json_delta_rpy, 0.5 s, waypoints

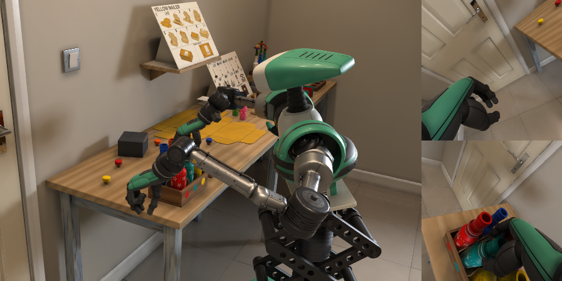R 455 -76 162, 2 1 -100, 100 9 2, 33, tips 15 22 124, 24 69 126, 6 69 125, -10 42 56, -22 41 51. L 552 379 192, 0 1 -100, -93 36 0, 13, tips 15 -33 124, 24 -61 125, 6 -61 125, -10 -40 66, -21 -40 59. Base. Camera 432 1471 822, -4 -93 -36, -100 2 5

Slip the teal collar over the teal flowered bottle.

{"right": {"position": {"x": -0.2, "y": 0.2, "z": -7.6}, "rotation": {"roll": 0.0, "pitch": 0.0, "yaw": -0.1}, "grip": 0.19, "thumb": {"thumb_x": 1.4, "thumb_y": 8.4, "thumb_z": -1.5}, "index": {"index_x": -0.5, "index_y": -5.5, "index_z": -1.5}, "middle": {"middle_x": 0.0, "middle_y": -4.0, "middle_z": -1.5}, "ring": {"ring_x": 0.0, "ring_y": 1.0, "ring_z": 0.0}, "little": {"little_x": 0.4, "little_y": 0.0, "little_z": -0.2}}, "left": {"position": {"x": 0.0, "y": -0.1, "z": 0.1}, "thumb": {"thumb_x": 0.0, "thumb_y": 0.7, "thumb_z": -0.1}, "middle": {"middle_x": 0.0, "middle_y": -0.1, "middle_z": 0.1}, "ring": {"ring_x": -0.1, "ring_y": 0.0, "ring_z": -0.3}, "little": {"little_x": -0.2, "little_y": 0.0, "little_z": -0.2}}, "base": {"forward": 0.2, "left": 0.0, "turn_left": 0.0}}
